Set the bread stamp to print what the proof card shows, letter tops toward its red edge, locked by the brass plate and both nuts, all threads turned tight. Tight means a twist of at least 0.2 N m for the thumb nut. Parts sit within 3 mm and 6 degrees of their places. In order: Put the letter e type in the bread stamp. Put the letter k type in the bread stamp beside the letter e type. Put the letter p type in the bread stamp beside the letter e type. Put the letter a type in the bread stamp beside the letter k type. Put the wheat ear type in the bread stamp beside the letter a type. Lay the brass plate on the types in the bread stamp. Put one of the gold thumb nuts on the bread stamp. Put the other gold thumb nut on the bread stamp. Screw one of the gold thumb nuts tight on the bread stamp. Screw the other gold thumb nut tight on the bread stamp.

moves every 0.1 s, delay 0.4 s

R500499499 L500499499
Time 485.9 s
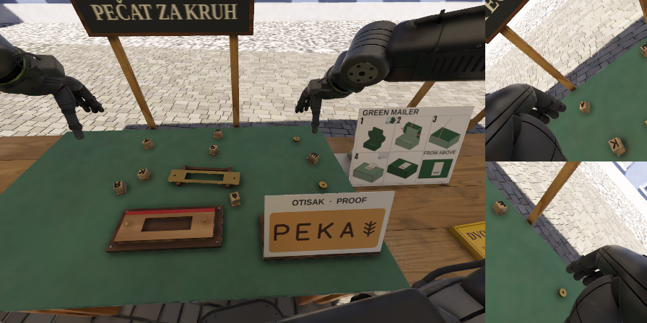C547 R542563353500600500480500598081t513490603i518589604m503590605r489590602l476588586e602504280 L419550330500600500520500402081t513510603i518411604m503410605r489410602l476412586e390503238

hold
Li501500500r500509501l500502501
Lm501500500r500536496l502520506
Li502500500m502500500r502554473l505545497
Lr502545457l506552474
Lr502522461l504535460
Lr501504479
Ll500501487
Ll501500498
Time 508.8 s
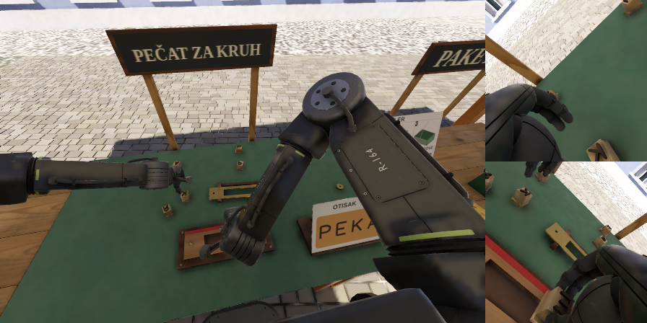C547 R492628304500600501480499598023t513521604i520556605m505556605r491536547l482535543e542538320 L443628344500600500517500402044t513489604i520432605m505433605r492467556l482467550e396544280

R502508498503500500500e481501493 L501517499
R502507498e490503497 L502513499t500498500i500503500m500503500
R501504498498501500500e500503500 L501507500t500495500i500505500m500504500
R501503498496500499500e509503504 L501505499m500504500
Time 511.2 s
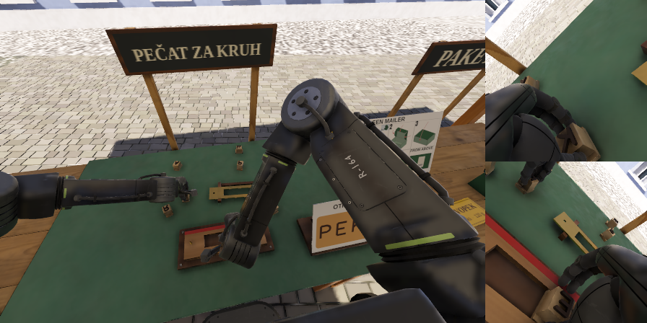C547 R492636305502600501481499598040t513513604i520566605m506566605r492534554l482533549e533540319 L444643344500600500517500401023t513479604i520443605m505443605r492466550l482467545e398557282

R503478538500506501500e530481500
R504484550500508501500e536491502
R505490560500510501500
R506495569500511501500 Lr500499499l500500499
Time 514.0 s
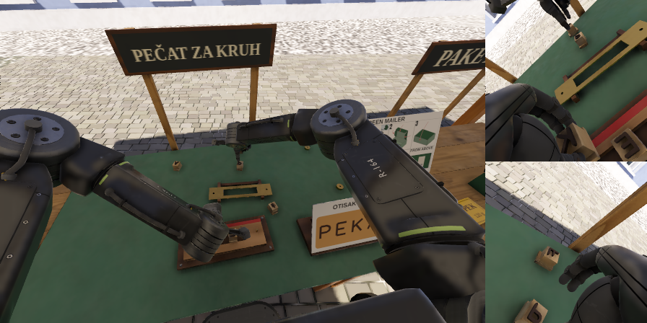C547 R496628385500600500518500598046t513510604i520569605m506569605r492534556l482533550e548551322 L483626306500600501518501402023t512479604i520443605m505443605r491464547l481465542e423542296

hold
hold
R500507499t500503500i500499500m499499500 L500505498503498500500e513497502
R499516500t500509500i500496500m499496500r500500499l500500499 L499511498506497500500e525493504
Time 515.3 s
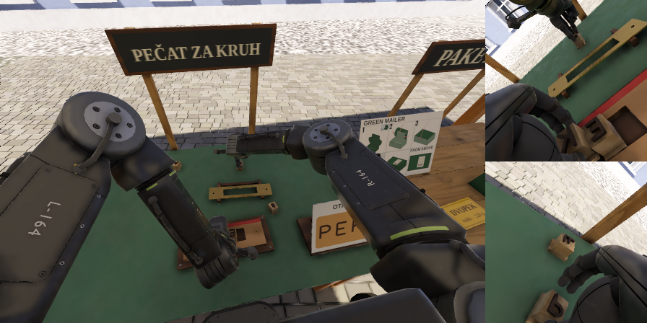C547 R496640385500600500518500598039t513514604i520565605m506566605r492534556l482533550e547561321 L485634303499599512521512403023t512479604i520443605m505443605r491464547l481465542e448537300

R500500499500501500500t500504500i500495500m500495500 L499504502491500498500
Rt500504500i500495500m500495500 L499505502492500498500e479506500
R500499499500500500500t500504500i500495500m500495500 L499504501t502487497i499507498m500506498e482509500
Rt500503499i500498499m500499499r500500499 Lt501496499i500502499m500502499e483509501
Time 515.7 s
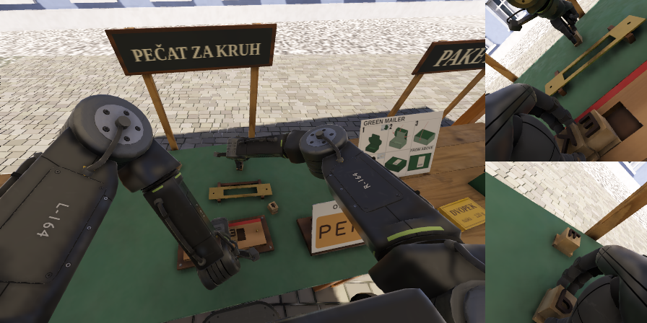C547 R496643385500600500519500598031t513518604i520561605m505561605r492534556l482533550e546564320 L486636303499600510521510403023t512479604i520443605m505443605r491464547l481465542e451538300

R500499498500500500500t501511497i499496498m500496498r500500498l501500498 L500501499499501500500t500501500i500499500m500499500e487510500
Rt501518495i499493498m500494497r500500497 Li500499500e488510500
Rt502518495i499492498m499492497 L500500499500500500500t500501500i500498500m500498500
R500499499500499500500i499491498r500500498l501500498 Lt500502500i500497500m500498500
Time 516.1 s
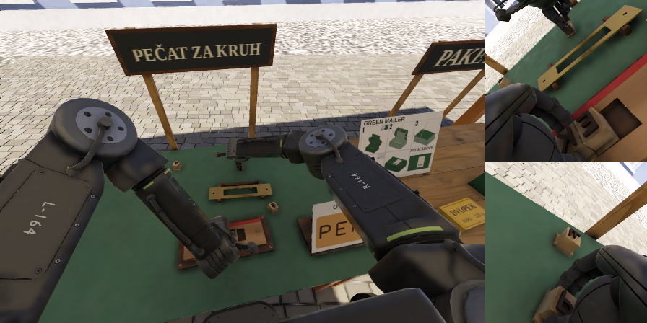C547 R496643385500600500519500598025t513519605i520557606m505557606r492534556l482533550e545564320 L486637303501600502521501402024t512479604i520443605m505443605r491464547l481465542e444540300

R500499499m499491497r500500498 Lt500506500i500494500m500494500r500501501l500500501
Rr500500498l500500498 Lt500506500i500494500m500494500l501502502
Rt501517495r500500498l500500498 Lr500502505l500501503
Lr500501504l501502505
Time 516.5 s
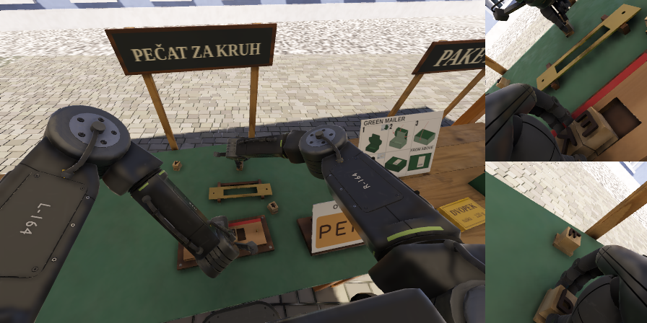C547 R496643385500600500519500598023t513521604i520557605m505557605r492534553l482533548e546564320 L486637303501600501521501402028t512481604i520441605m505441605r491464547l481465542e440543300

Rr500500498l500500498 Lr500501506
Ll500500503
Lr500501504l500500502
Rr500501498l500501499 Lr500500502
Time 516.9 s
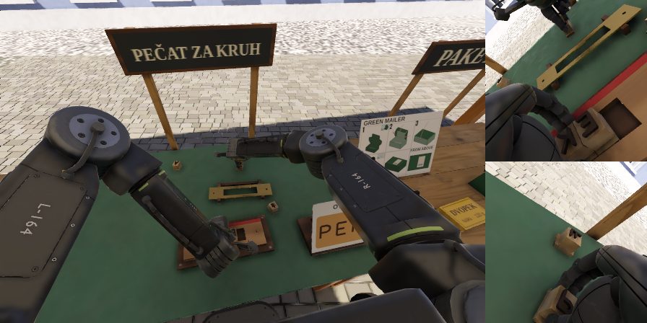C547 R496643385500600499518500598023t513521604i520557605m505557605r492534551l482533546e546564320 L486637303501600501521501402039t512486604i520435605m505435605r492465549l482466545e440543300

hold
R499499498 Ll501500501
hold
Rr500501499l500501499
hold
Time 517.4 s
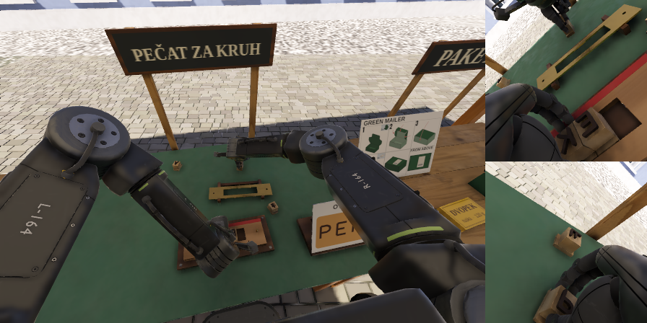C547 R496643385500600499518500598023t513521604i520557605m505557605r492534549l482534544e546564320 L486637303501600501521501402040t512487604i520435605m505435605r492466555l482467549e440543300

hold
R500493499 L500495499
R500487498 L500489499
R500479496501497500500 L498480500
R500475492500493500500 L495475501t500503500i500497500m500497500
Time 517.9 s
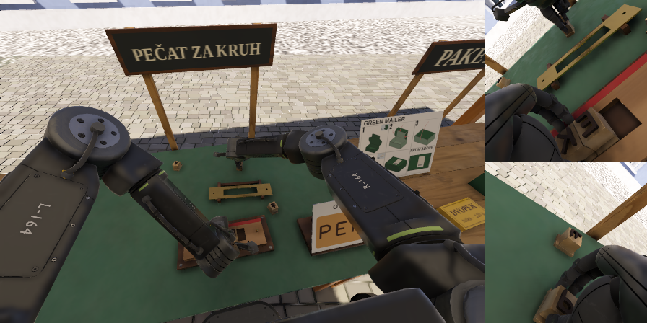C547 R496643385500600499518500598023t513521604i520557605m505557605r492535547l482535543e545564320 L486637303501600501521501402040t512487604i520435605m505435605r492466555l482467550e440543300

R499473486500485500500 L487474507500502500500
R498474479500479500500 L477476514500504500500
R497476473500471500500e534477500 L465481522500507500500e446481483
R496478467500466500500e535477498 L456486528500508500500e436487477
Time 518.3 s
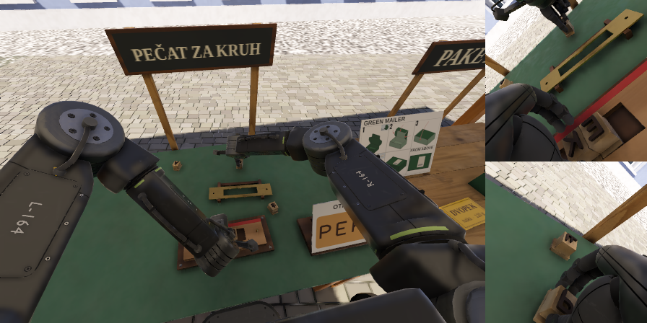C547 R496639384500600500517500599023t513521604i520557605m505557605r492535547l482535543e547562321 L486634303501600501521501402040t512487604i520435605m505435605r492466555l482467550e439541300

R496480463499460500500e536478496 L448491533500510500500e424498469
R495482458499456500500e535480494 L442494537500510500500e421508461
R496484455499453501500e532480493 L438497539500511500500e419520453
R496486454499452501500 L435500541500511500500e428528450
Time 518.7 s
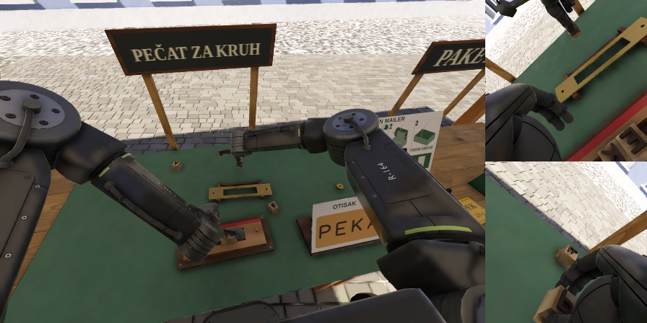C547 R495631378500600501492499600023t513521604i520557605m505557605r492535547l482535543e556555321 L478626308501600501516501401046t512490604i520432605m505432605r492466555l482467550e429533296

R496489453499452501500e522483493 L433503542500511501500e440532451
R496491453499452500500e517488494 L433504542500510501500e453533455
R496493453499451500500e513492495 L433505542501509501500e465532462
R495494453499451500500e505495498 L435505542501509500500e478525473
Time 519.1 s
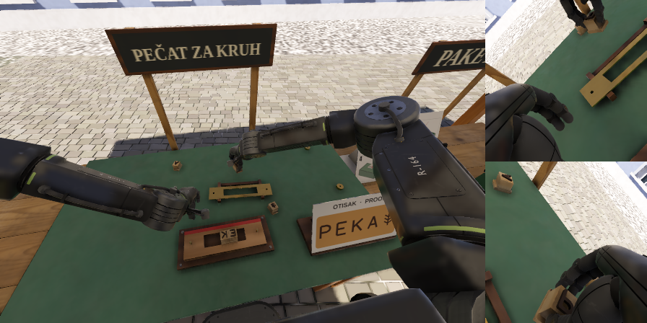C547 R494625365500600501446500584023t513521604i520557605m505557605r492535547l482535543e568548320 L459624321501600500504500400046t512490604i520432605m505432605r492466555l482467550e404534285

R495494452499451501500e511512497 L438505540501508500500e488517485
R494496451499451501500e511526498 L444504536501507500500e495510493
R495497450499451501500e509533499 L453502531501505500500
R496498450499451501500e500528501 L462500526501504500500e503504505
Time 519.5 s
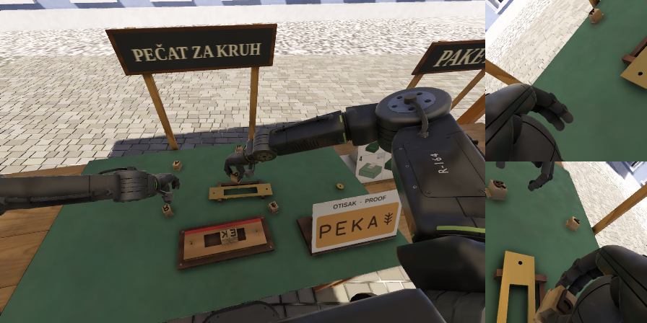C547 R493622350501600500410501543023t513521604i520557605m505557605r492535547l482535543e575543318 L437626335500600499492499400046t512490604i520432605m505432605r492466555l482467550e387544269

R495499449499451501500e493523503 L472499520e502505505
R495501448499452501500e486519505 L480499514501502501500e501506504
R494502447499452500500e480516506 L488499507e503505502
R495502447499452500500e476513507 L495499503
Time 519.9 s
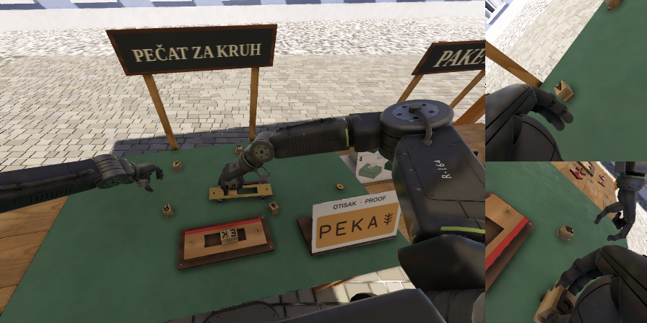C547 R491621334501600501401501489023t513521604i520557605m505557605r492535547l482535543e579548317 L419628347501600499484499401046t512490604i520432605m505432605r492466555l482467550e383549265

R495502446499453500500e469511508
R495503444499453500500e465509508
R494503442499454500500e462509507
R494503441499455500500e456502507
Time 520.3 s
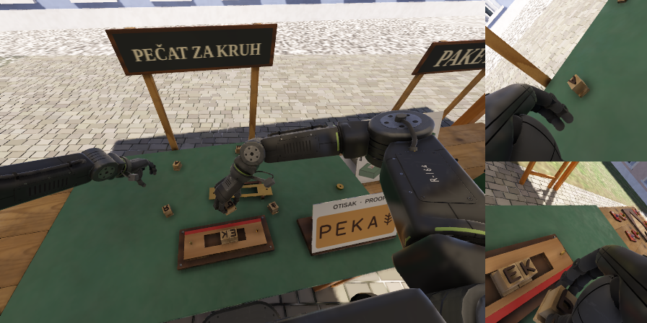C547 R490621317500600501421501439023t513521604i520557605m505557605r492535547l482535543e576553318 L411628351500600500482500402046t512490604i520432605m505432605r492466555l482467550e384550266

R494502442499458500500e453501505
R495502444500462500500e453501503
R496500450500468500500e459502501
R497499456500475500500e463502499
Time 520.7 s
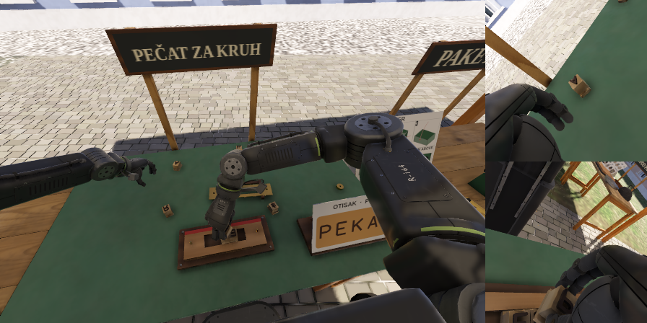C547 R488622299500600501463500407023t513521604i520557605m505557605r492535547l482535543e566556320 L411628352500600500482500402046t512490604i520432605m505432605r492466555l482467550e384550266

R498498465499482500500
R499497473499488500500t500517495i499490497m500492497r499501500
R500498484
R500498492500497500500
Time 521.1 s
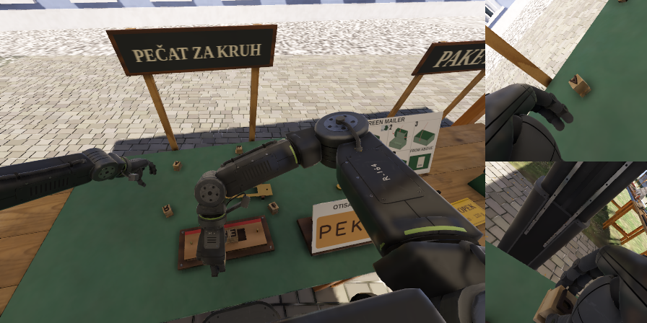C547 R486623282500600501505501400023t513521604i520557605m505557605r492535547l482535543e551556322 L411628352500600500482500402046t512490604i520432605m505432605r492466555l482467550e384550266

R501499497
hold
hold
hold
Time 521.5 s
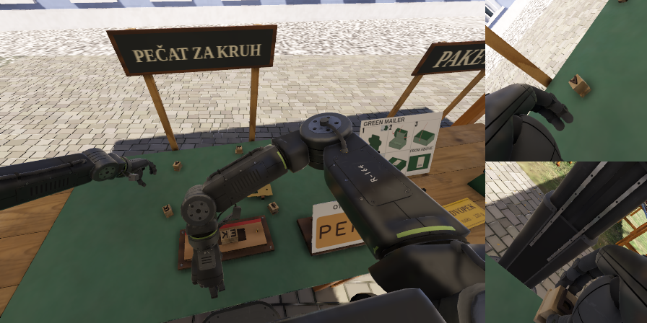C547 R485623273500600500519500402023t512521604i520556605m505557605r491536547l482535543e544557321 L412628352500600500482500402046t512490604i520432605m505432605r492466555l482467550e384550266

hold
R502500500
L502498499
hold
R502500499
Rt502517495
hold
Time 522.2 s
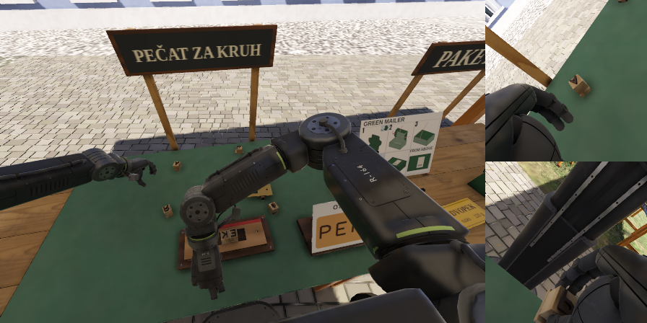C547 R485623273500600500519500402023t512521604i520556605m505557605r491536547l482535543e543557321 L411628352500600500482500402046t512490604i520432605m505432605r492466555l482467550e384550266

hold
B503498500
B512492500
B525483500
L503501502 B537475499
B544470499
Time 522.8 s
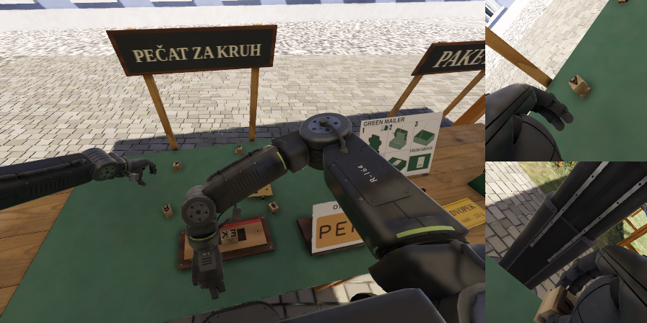C547 R486623273500600500519500402023t512521604i520556605m505557605r491536547l482535543e543557321 L412628352500600500482500402046t512490604i520432605m505432605r492466555l482467550e384550266

Rt503517495 B547468499
B543471499
B535476499
B523484500
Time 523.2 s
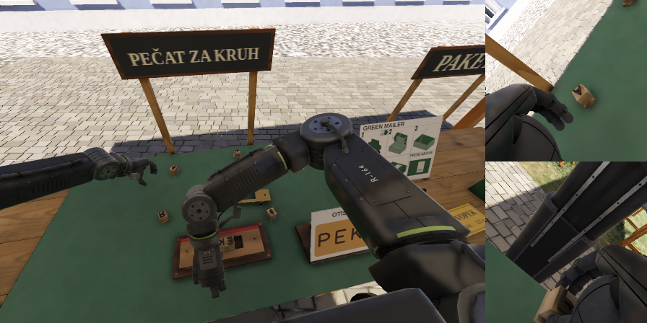C546 R486623275500600500519500402023t512521604i520556605m505557605r491536547l482535543e545557324 L412628353500600500482500402046t512490604i520432605m505432605r492466555l482467550e386550269

hold
hold
hold
hold
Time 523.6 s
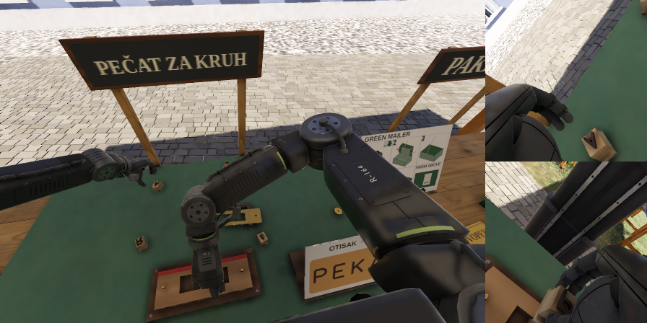C547 R485623272500600499519499402023t513521604i520556605m505557605r491536547l482535543e542557319 L411628351500600499482499402046t512490604i520432605m505432605r492466555l482467550e383550264

hold
hold
hold
hold
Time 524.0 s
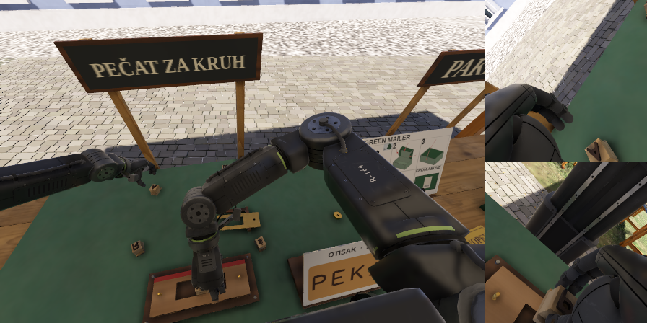C547 R486623273500600500519500402023t513521604i520556605m505557605r491536547l482535543e543557322 L412628351500600500482500402046t512490604i520432605m505432605r492466555l482467550e384550266

hold
hold
hold
hold
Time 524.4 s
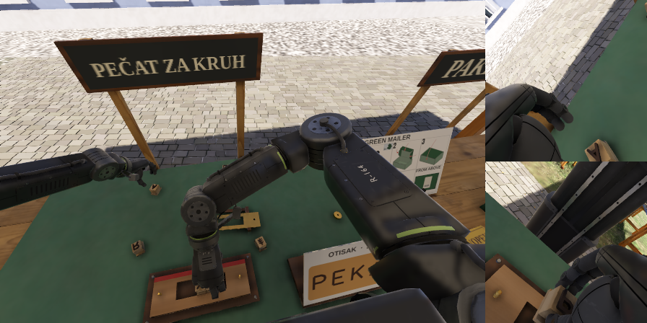C547 R486623273500600500519500402023t513521604i520556605m505557605r491536547l482535543e543557321 L412628352500600500482500402046t512490604i520432605m505432605r492466555l482467550e384550265

hold
R504510501497501500500 L502507499t501498500i500502500m500502500
R506520502494502501500 L502516499t501494500
R507524503494502501500 L502526500t500498500
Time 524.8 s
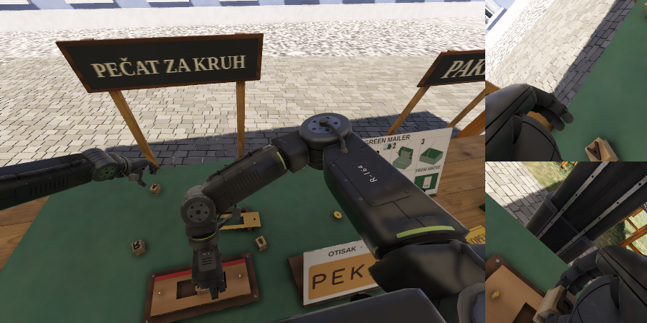C547 R486623273500600500519500402023t513521604i520556605m505557605r491536547l482535543e544557321 L412628352500600500482500402046t512490604i520432605m505432605r492466555l482467550e384550266

R505521502496501501500 L502529500t500495500i500502500m500502500
R502517501496500500500 L501528499t500501500i500501500m500501500
R500516501495500499500 L501524498
R499514500494500499500 L500518498
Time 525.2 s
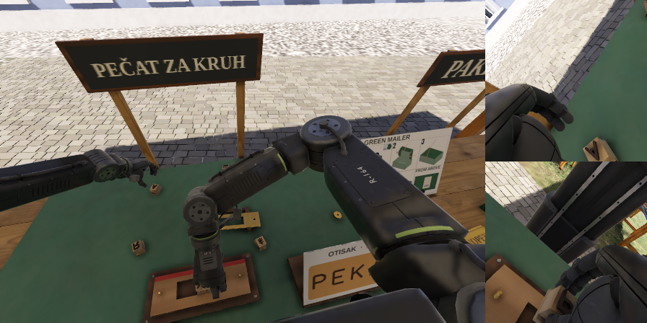C547 R486625274500600497518497402023t513521604i520556605m505557605r491536547l482535543e545560321 L412630352500600500482500402043t513488604i520433605m505433605r492466555l482467550e385551267

R498511500496500499500 L501513499t500498500i500503500m500502500
R498508500 L502508499t500495500i500505500m500505500
R499506501
R500505501502500501500e497498500 Lt500496500i500505500m500504500
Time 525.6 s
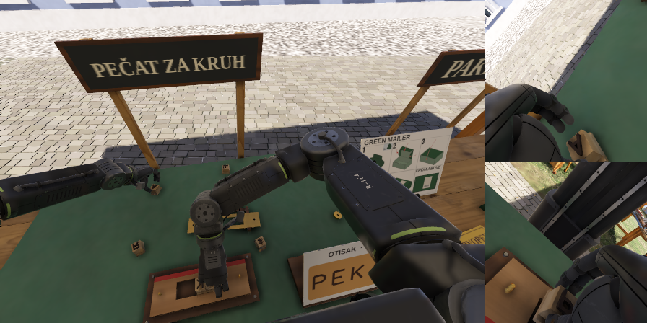C547 R487632274500600491517491402023t513521604i520556605m505557605r491536547l482535543e546566320 L412639352500600500482500402039t513486604i520434605m505434605r492466555l482467550e386556269

R501503500504500501500 Lt500497500i500504500m500504500
R501503498508500502500 L501499499t500497500i500504500m500504500
R501504497510500502500 Lt500497500i500504500m500504500
R501504497 Lt500501500i500505500m500504500
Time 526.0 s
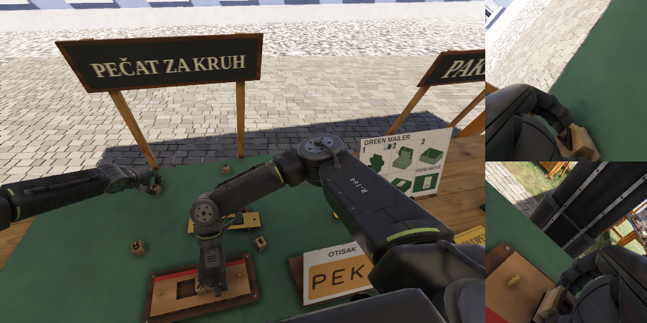C547 R486636275501599487517488402023t513521604i520556605m505557605r491536547l482535543e545569319 L412643352500600500482500402032t513483604i520438605m505438605r492466555l482467550e387559269

R502504497505500501500t501513496i499493498m500494498 Lt500497500i500501500m500501500
R502503498502501500500t500504499i500498499m500498499 Lt501489498i499503499m500503499r500500498l500500499
Rt500499500i500501500m500501500 L502499499500501500500t501481495i499505498m500505497l500500498
Rt500499500i500501500 L502499499500500500500t501481495i499507498m500507497r500500497
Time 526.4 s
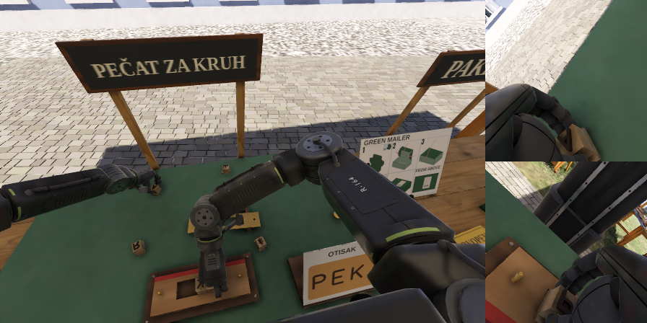C547 R486637275499600494518495402023t513521604i520556605m505557605r491536547l482535543e544567320 L412644352500600500482500402026t513481604i520442605m505442605r492466555l482467550e387559270

Rt500498500i500502500m500502500 Lt501482495i499510498m500509497l501500498
Rt500498500i500502500m500502500 Li499510497r500500498l501500498
Rt500495500i500506500m500506500r500499501l500500501 Lr500500498
Rt500495500i500506500m500506500r500500503l500500502 Lr500500498l500500498
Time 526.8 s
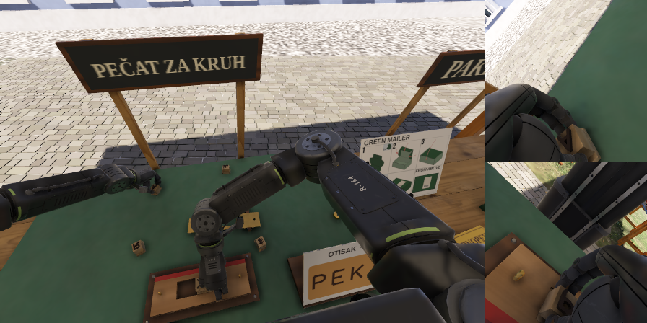C547 R486639274499600499517499401025t513520604i520557605m505558605r491536547l482535543e544567320 L412644352500600500482500402024t513479604i520443605m505443605r492466554l482467549e387559270

Ri500505500r500500504l500499503
Rr500499503l500499503 Li499509498r500500498l500500498
Rr501498504
R501497499l501498503 L501496499
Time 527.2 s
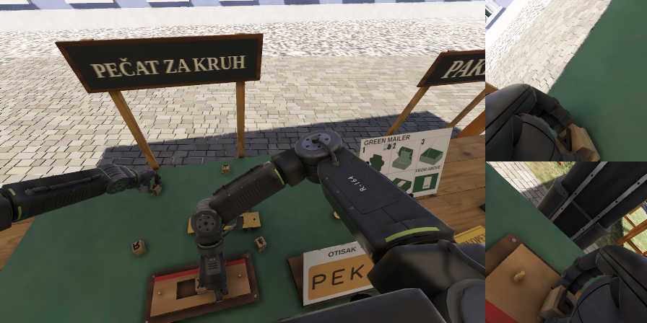C547 R486639274499600499517499401031t512517604i520560605m505561605r491536547l482535543e544567320 L412644352500600500482500402023t513479604i520444605m505443605r492466552l483467547e387559270

R501491499r500499503 L501491499r500499498l500499499
R502484500500499501500r500500502l501499503 L502485497500501500500
R504477502 L504480494500505500500e496487497
R510476507500496500500t500497500i500504500m500503500r500500501e509483504 L507478490500510500500e495484494
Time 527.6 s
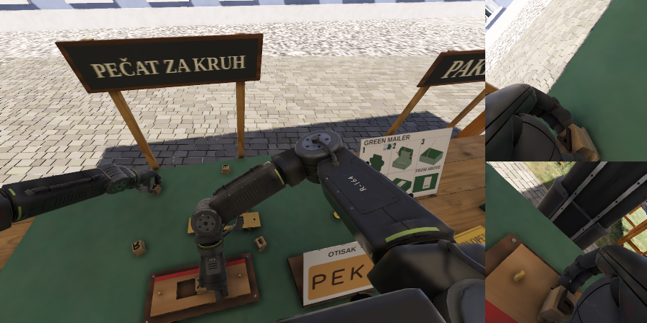C547 R486639274499600499517499401039t512514604i520565605m505565605r491535552l481534546e544567320 L412644352500600500482500402023t513479604i520443605m505443605r492466550l482467545e387559270

R520478515501493499500e514479504 L511479484500517500500
R530483525501490499500m500503500e519471504 L515481479500524500500
R539486533501487499500e523466503 L518484474500530500500
R544489538500486499500e523457502 L521485470500535500500e492501489
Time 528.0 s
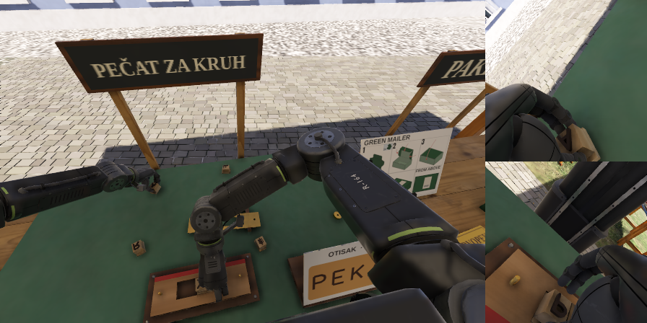C547 R487634275498600499517499402039t512513604i520565605m505565605r492534555l482532550e545565320 L412640352500600500481500402023t513479604i520443605m505443605r492465548l482466544e386556268

R547490541500485499500e524459499 L524487465500539500500e490511481
R545494538501487499500e522465498 L526487462500542499500e490514482
R540500534501489499500e518475497 L527488460500544499500t502483495r499499499l500499499e493516486
R532505526501492499500e513485497 L528488459500546499500e497510492
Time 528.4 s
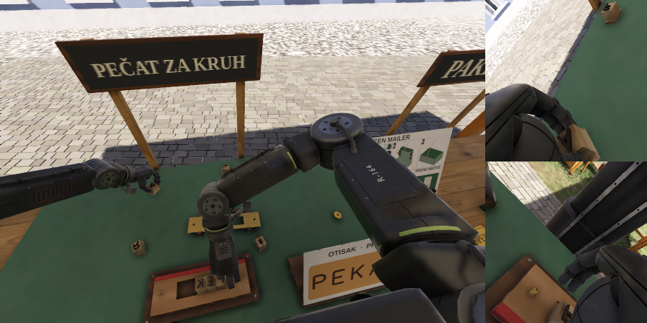C547 R496628283499600499529500404046t512511604i520569605m505568605r492534555l482533550e553553322 L417633345499600500454500411023t513479604i520443605m505443605r492465548l482466544e382552263

R524508519e509495498 L528490458499547499500e500506498
R515508512 L529491458499547499500
R509505506 L528492458499546499500
L529493457499546500500
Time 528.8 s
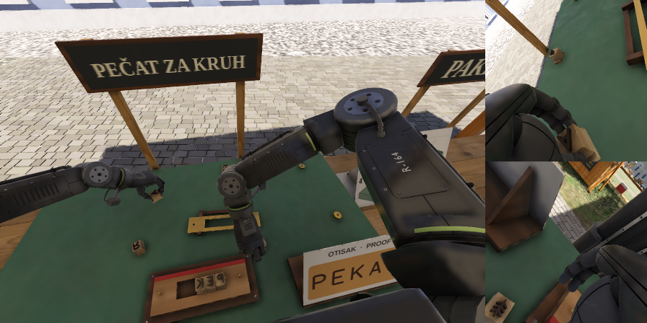C547 R509626295499600500541500409046t512511604i520569605m505569605r492534555l482533550e559544321 L423629334499600501423500437023t513479604i520443605m505443605r492465548l482466543e380555258

L529494456499545500500
L530495456499545500500e508500515
L530496455499545500500e510499518
L530497455499545500500e511500519
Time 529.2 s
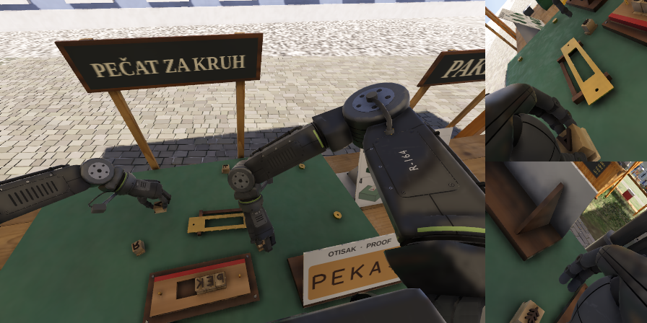C547 R515628300500600500545500411046t512511604i520569605m505569605r492534555l482533550e562543321 L433626321500600501401500485023t513479604i520443605m505443605r491465547l482465543e379556257

L531498453499545500500e513502521
L532499452499544500500e517498526
L532500451499543500500e521490531
L532502451499541500500e525484535
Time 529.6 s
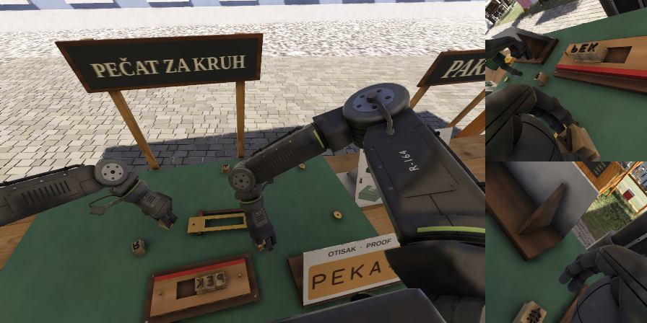C547 R515628300500600500545500411046t512511604i520569605m505569605r492534555l482533550e562543321 L442625307500600501406500535023t513479604i520443605m505443605r491465547l482465543e381557261

L531503452499537500500e527488534
L529505456499531501500e527496531
L525505461499525500500e526503526
R500500499 L520506468500519500500
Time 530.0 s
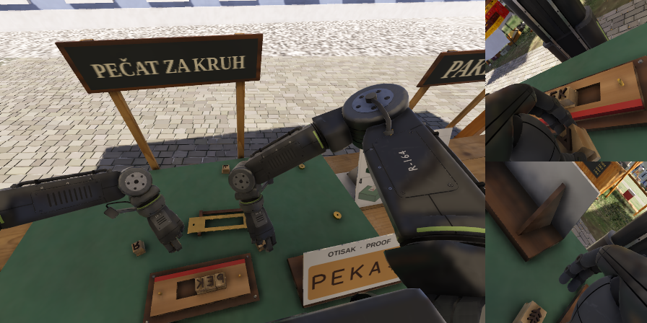C547 R515629300500600500545500411046t512511604i520569605m505569605r492534555l482533550e562543321 L452625292500600501435500576023t513479604i520443605m505443605r491465547l482465543e386556268

L516505475500513500500
L511504482500508500500
hold
hold
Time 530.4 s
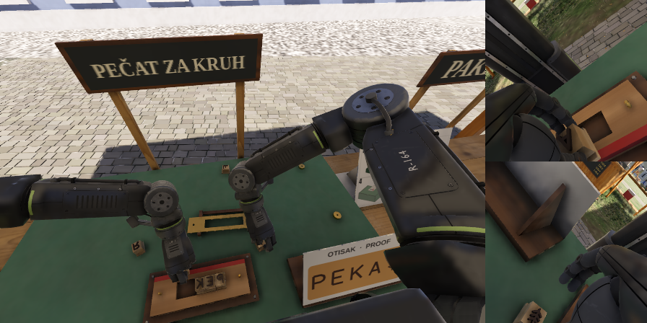C547 R515629300500600500545500411046t512511604i520569605m505569605r492534555l482533550e561543321 L462626277500600500468500595023t513479604i520443605m505443605r491465547l482465543e394553278

hold
hold
hold
hold
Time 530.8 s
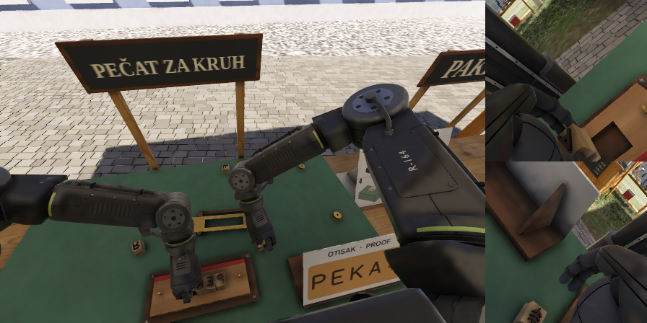C547 R515629300500600500545500411046t512511604i520569605m505569605r492534555l482533550e561543321 L466628271500600500480500598023t513479604i520443605m505443605r491465547l482465543e398555283

hold
R499499499 L500500500
hold
hold
R500500499 L500500499
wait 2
R501508500t500503500i500499500m500499500 L498500497497500500500
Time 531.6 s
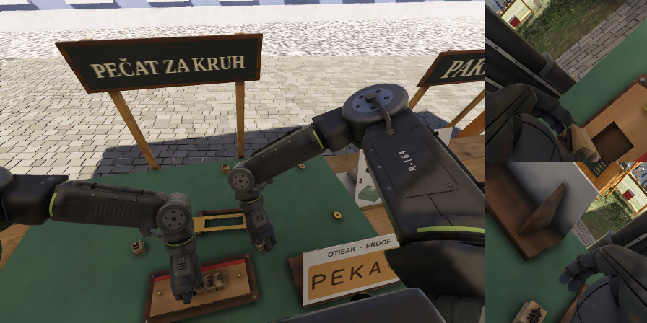C547 R514628300500600500545500411046t512511604i520569605m505569605r492534555l482533550e561543321 L466628271500600500480500598023t513479604i520443605m505443605r491465547l482465543e398555283

R502517501t501509500i499496500m500497500r500500499l500500499 L496500495494499499500
R502526501t500502500i500499500m500499500r500501500l500501500 L496504495
R501529501t501508499i500495500m500496499r500500499l500500499e492518502 L497509497496500500500
R501528500t500497500i500500501m500499500r500500501l500500501 L499514499496500500500
R501524499 L500516501495500499500
R501518499i500501500m500501501 L501515501495500499500
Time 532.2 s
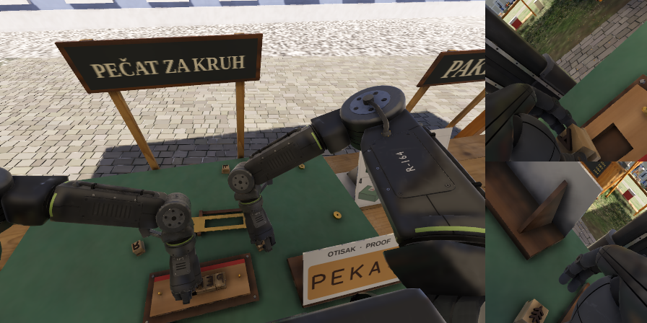C547 R514631300500600500545500411042t512513604i520568605m505568605r492534555l482533550e561545321 L466628270500600498480503598023t513479604i520443605m505443605r491465547l482465543e398556282

R500513499t500502500i500496499m500498500 L503511501496500499500
R500508499t500504500i500494499m500495500 L503508501
Ri500495500 L502506501
R501501499500501500500t500504500i500496500m500495500 L501505501502500500500
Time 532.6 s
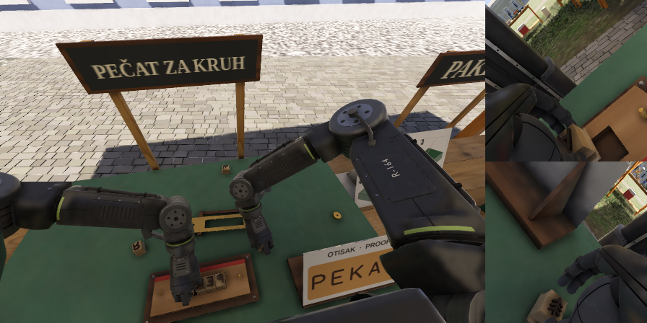C547 R515641301500600500545500411038t513515604i520566606m505565605r492534555l482533550e558551322 L465632270501600492480508598023t513479604i520443605m505443605r491465547l482465543e398559282

R501500499500502500500t500503500i500496500m500495500 L500503500505500501500
R501500499500501500500t500503500i500496500m500495500 L501503498508500502500
Rt500503500i500496500m500495500 L501503496509500502500
Rt500499500i500496500m500501500 L501504496508500501500e501495502
